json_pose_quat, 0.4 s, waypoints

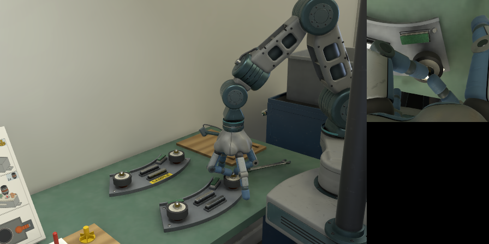R 336 142 39, 0 0 -100, -30 -95 0, 5, tips 0 -12 127, 99 0 156, 0 12 127, -98 0 156. Camera -449 787 582, 80 -49 -34, -53 -85 -4
{"arm": {"position": [0.336, 0.142, 0.039], "rotation": [0.001, 0.988, -0.154, 0.001], "gripper": 0.005, "thumb": [0.000, -0.012, 0.127], "index": [0.099, 0.000, 0.156], "middle": [0.000, 0.012, 0.127], "ring": [-0.098, 0.000, 0.156]}}

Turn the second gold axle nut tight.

{"arm": {"position": [0.335, 0.143, 0.039], "rotation": [0.000, 0.988, -0.152, 0.001], "gripper": 0.013, "thumb": [0.000, -0.016, 0.127], "middle": [0.000, 0.016, 0.128]}}
